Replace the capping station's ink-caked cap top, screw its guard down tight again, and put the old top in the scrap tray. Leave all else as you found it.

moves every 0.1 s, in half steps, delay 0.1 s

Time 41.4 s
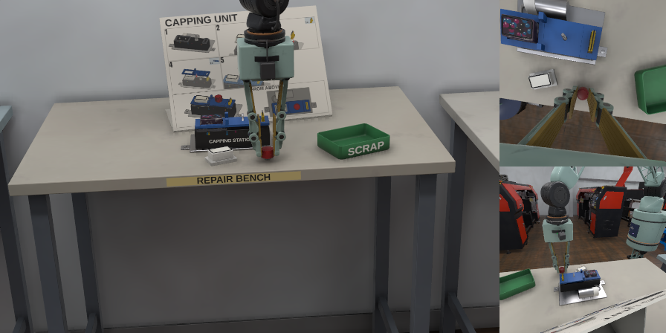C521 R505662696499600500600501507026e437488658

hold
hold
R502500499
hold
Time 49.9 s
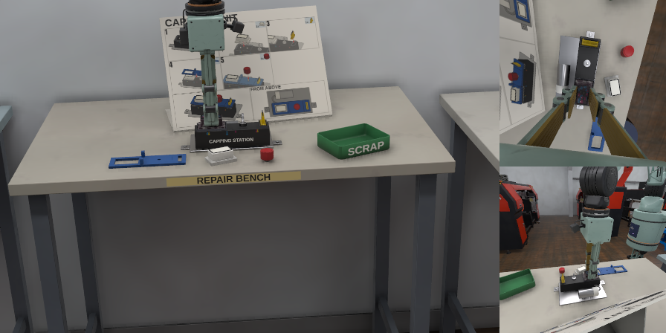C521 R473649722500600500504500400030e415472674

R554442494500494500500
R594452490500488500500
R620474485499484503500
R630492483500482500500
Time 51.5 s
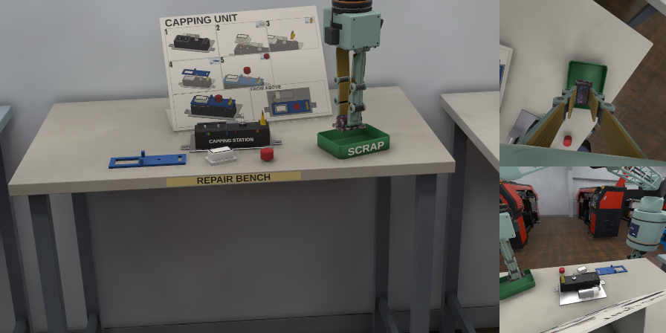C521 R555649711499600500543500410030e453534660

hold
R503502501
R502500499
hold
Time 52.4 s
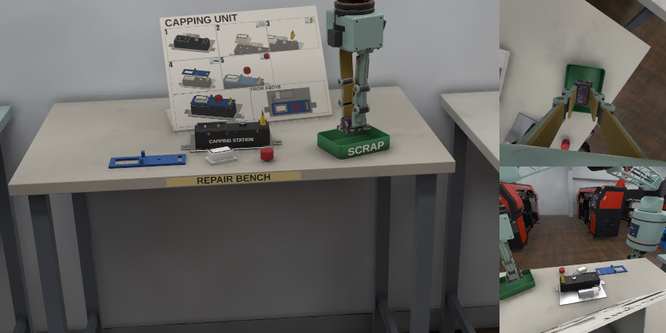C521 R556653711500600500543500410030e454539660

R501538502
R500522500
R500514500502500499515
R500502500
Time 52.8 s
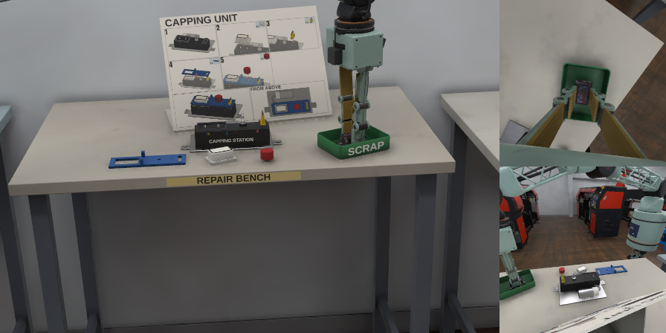C521 R556661711500600500543500410030e455542661

hold
hold
hold
hold
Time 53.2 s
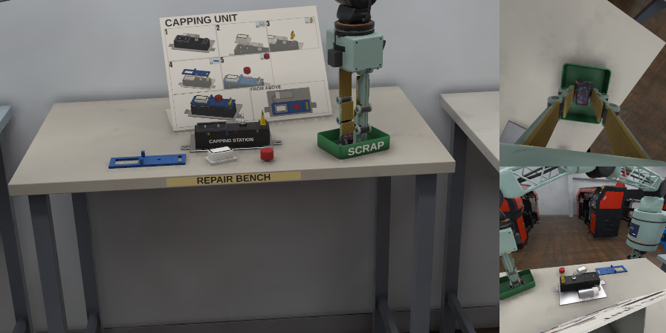C521 R556661711500600500543500410046e455542661

hold
R499476498
R493454499500500500497
R472450495
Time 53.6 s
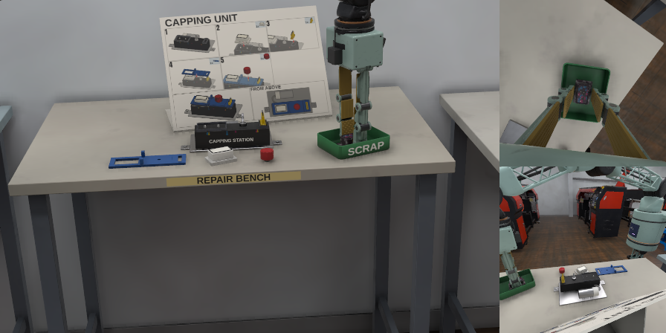C521 R555656711500600500543500410045e454537660

R448470492
R434476489
R423476488498502501500
R410482484
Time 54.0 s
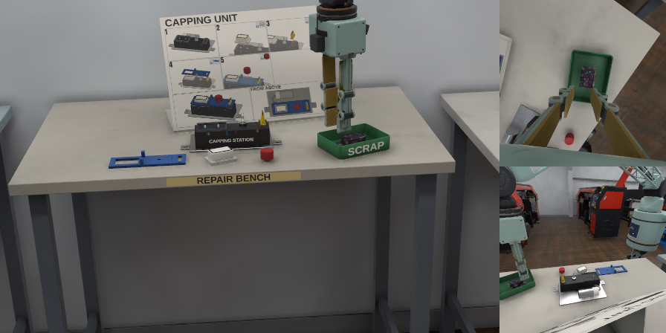C521 R542651709502600501542500409043e448512660

R399488483
R390488482498502505500
R381488482498504505500
R378492479
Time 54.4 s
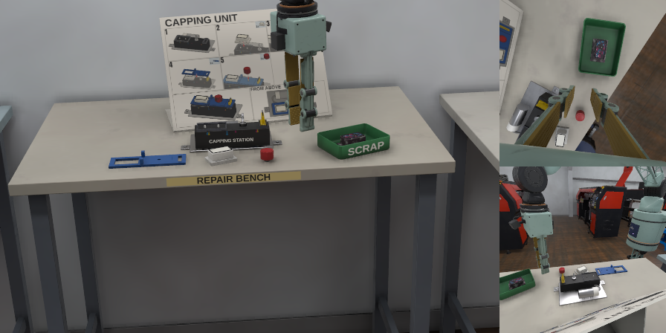C521 R519648705502600501541500409043e437489660

R376498480498502505500
R378510481498502505500
R383518481498502505500
R396518482
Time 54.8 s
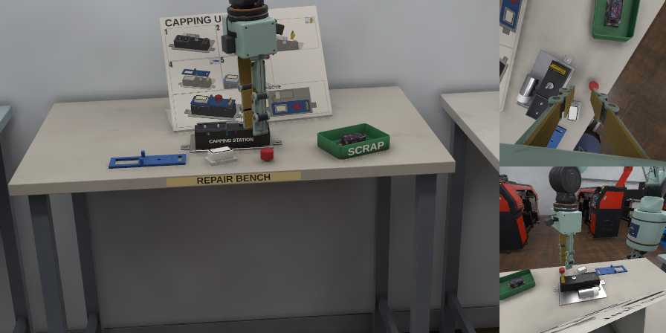C521 R492650701503600501539500408043e426474660

R417514486
R446510491
R468508496498502505500
R484506498
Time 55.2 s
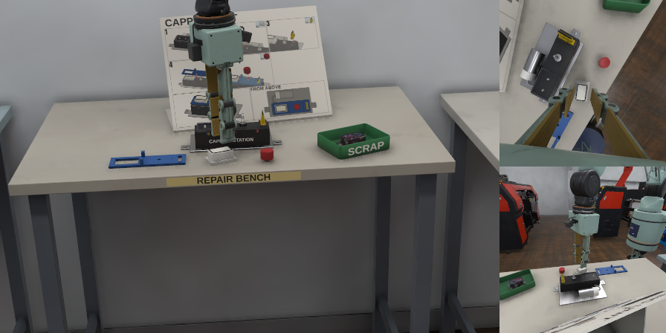C521 R479652698502600501539500408043e422469662

R494504501
hold
R500500500
hold
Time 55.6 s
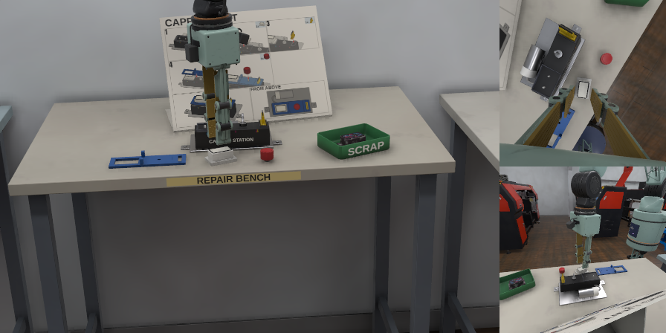C521 R478652698501600500538500408043e422470662

hold
R503524501
R503544501
R503548501
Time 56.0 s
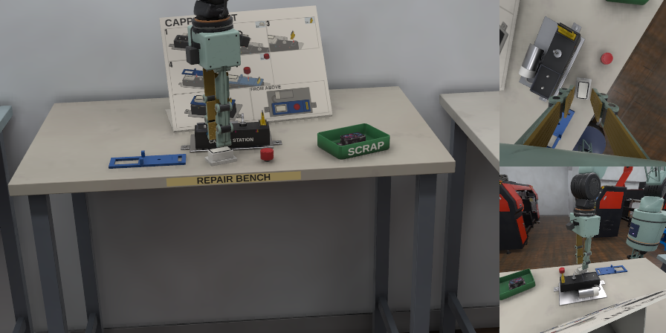C521 R478657698500600500538500408043e424473663

R500532500500498500500
R499520498
R500512500
hold
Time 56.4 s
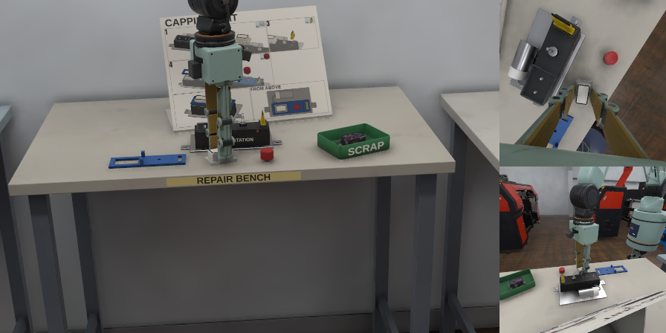C521 R478662698500600500539500408043e426477664

hold
R500500500500500500460
R500500500500500500460
R500500500500500500460
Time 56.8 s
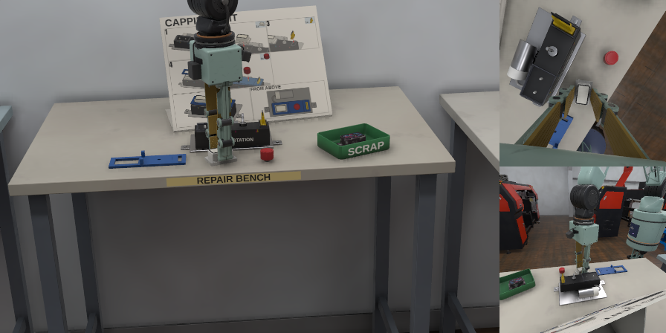C521 R478662698500600500539500408031e426477664

R500500500500500500468
hold
hold
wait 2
R498480501500502500500
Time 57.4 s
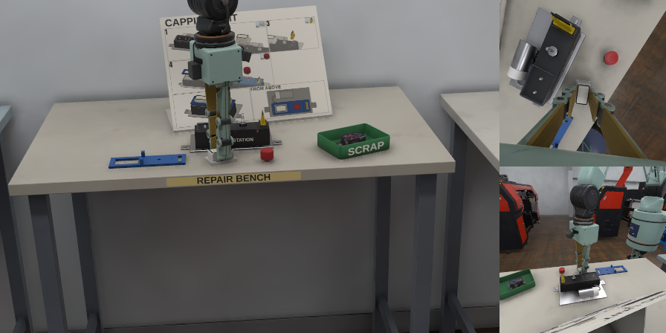C521 R478662698500600500539500408030e426477664

R498458505500506500500
R494430522500518500500
R491420543500530500500
R485430570498536501500
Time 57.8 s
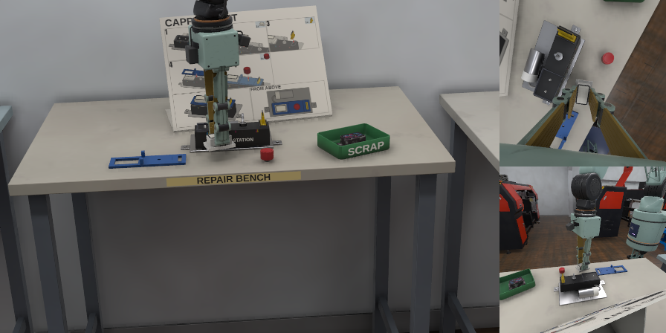C521 R477649703501600501527500404030e420468664

R479452588499534503500
R482482584499528503500
R484502564501518502500
R493516538504510498500
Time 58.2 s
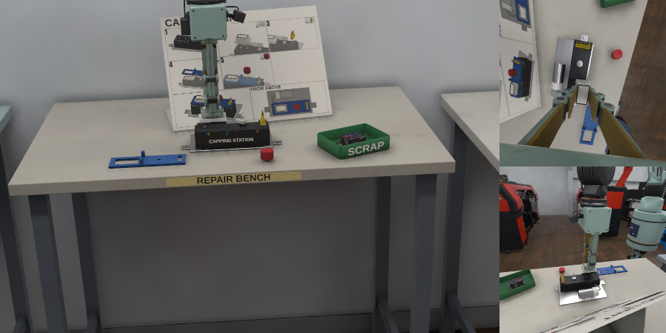C521 R473643720500600498506498400030e414469672

R496520515
R499516503
R500510500
hold
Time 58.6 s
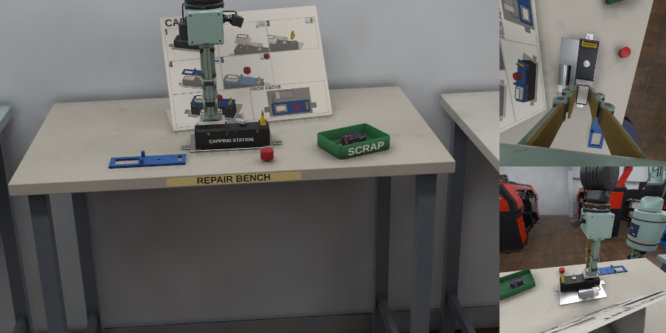C521 R473647722500600500504500400030e414471674

hold
hold
R500510500
R500520500
R500520500
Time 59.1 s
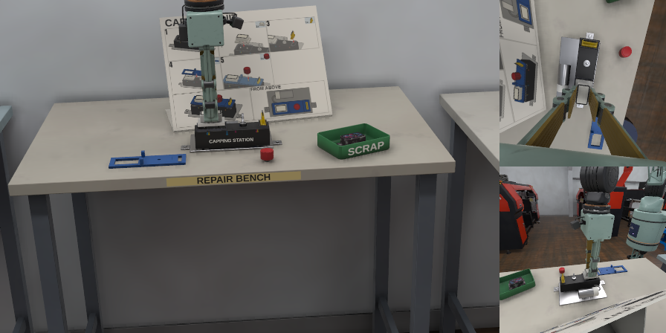C521 R473649722500600500504500400030e415472675

R500510500
hold
hold
R500502500500500500517
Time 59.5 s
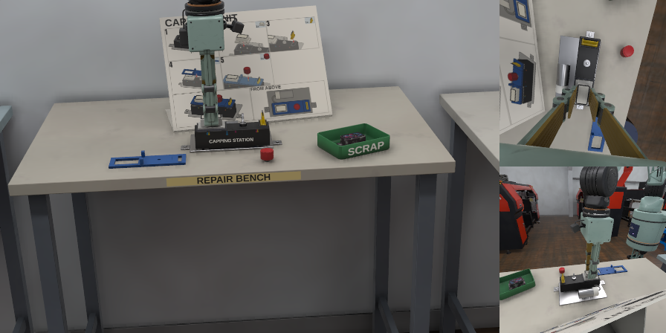C521 R473650722500600500504500400030e415473675

hold
hold
hold
hold
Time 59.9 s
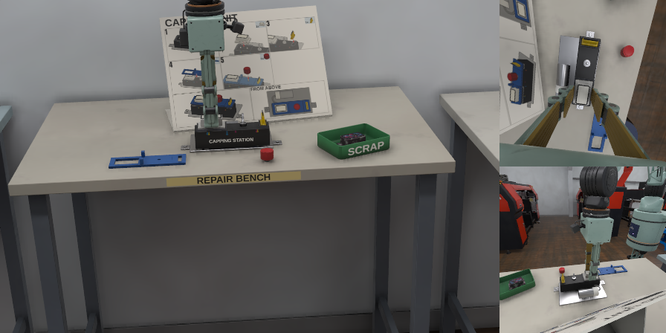C521 R473650722500600500504500400048e416473675

hold
R500488500
R499468498
R479460487500500500524
